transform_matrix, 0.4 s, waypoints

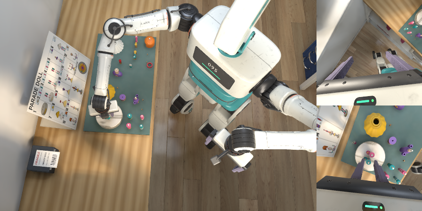R 538 -262 89, -4 -9 -99, -86 51 -1, 36. L 357 258 403, 0 0 -100, 0 -100 0, 128. Base. Camera 663 206 1436, -24 -23 -94, -73 69 2
right matrix: -0.511 -0.859 -0.044 0.538 -0.854 0.512 -0.093 -0.262 0.102 -0.010 -0.995 0.089; gripper: 0.036
left matrix: 1.000 0.000 0.000 0.357 0.000 -1.000 0.000 0.258 0.000 0.000 -1.000 0.403; gripper: 0.128
base: 0.000 0.000 0.000

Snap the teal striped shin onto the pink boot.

right matrix: -0.170 -0.986 -0.002 0.493 -0.986 0.170 -0.002 -0.192 0.003 0.002 -1.000 0.109
